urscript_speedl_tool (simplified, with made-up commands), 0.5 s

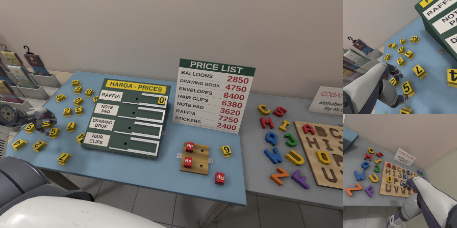R 530 430 140, 0 100 0, 57 0 82, 96, tips 15 -12 123, 21 106 124, 4 106 125, -13 107 122, -28 104 102. L -524 588 433, 0 100 0, 8 0 -100, 46, tips 14 -16 124, 24 -77 125, 7 -77 125, -10 -40 66, -21 -39 60. Base. Head 25 49. Camera 638, 0 76 65, 100 0 0

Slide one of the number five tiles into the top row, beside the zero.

right: speedl(in_tool([0.000, 0.000, 0.000, 0.00, 0.00, 0.00]), a=5)
right: rq_move(0)
right: set_thumb([0.000, 0.000, 0.000])
right: set_index([0.000, 0.000, 0.000])
right: set_middle([0.000, 0.000, 0.000])
right: set_ring([0.000, 0.000, 0.000])
right: set_little([0.000, 0.000, 0.000])
left: speedl(in_tool([0.001, 0.002, 0.049, 0.00, 0.00, 0.00]), a=5)
left: rq_move(164)
left: set_thumb([0.000, -0.010, 0.000])
left: set_index([0.000, 0.010, 0.000])
left: set_middle([0.000, 0.010, 0.000])
left: set_ring([0.000, 0.000, 0.003])
left: set_little([0.000, -0.002, 0.000])
set_base([0.000, 0.000, 0.000])
set_head([0.00, 0.00])
